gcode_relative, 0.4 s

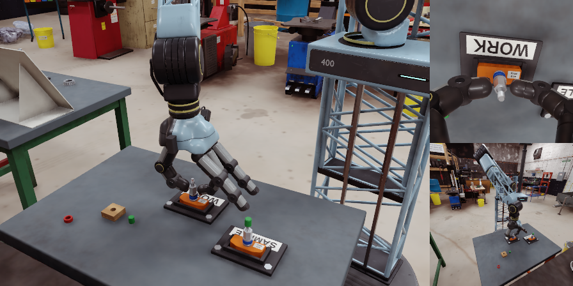R 606 -122 898, -2 6 -100, -28 96 6, 21, tips 0 -23 158, 30 122 159, 0 21 160, -30 124 157. Camera 1070 360 1353, -66 -60 -46, -66 75 -2

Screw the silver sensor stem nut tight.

G91 G1 X-1.8 Y-1.7 Z-0.1 A0.1 B0.4 C37.5 S20.7
